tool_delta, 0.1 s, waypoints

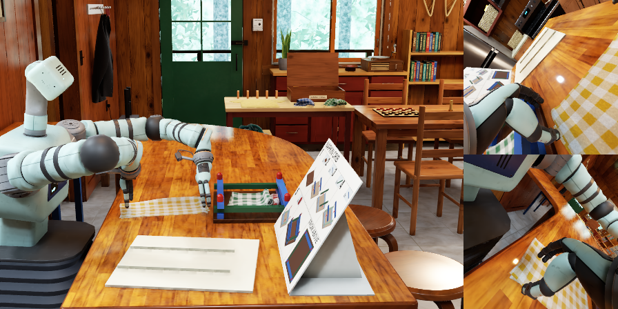R -318 577 1709, 0 100 0, -13 0 99, 54, tips 13 6 104, 18 73 105, 3 73 105. L -85 587 1746, 9 100 1, -14 0 99, 54, tips 13 -6 104, 18 -73 105, 3 -73 105. Base. Camera 1626, 0 24 97, 100 0 0

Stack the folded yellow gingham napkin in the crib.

R497498487500500506499t500500500i500500500m500500500 L503504480500500501501t500500500i500500500m500500500 B500500500
